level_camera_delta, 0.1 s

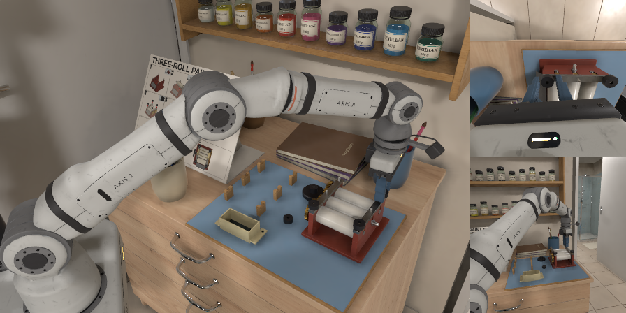R 296 607 710, 1 100 0, -56 1 -83, 32. Camera 722, -4 57 82, 100 7 0

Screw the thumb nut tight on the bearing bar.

R500499500499443500468
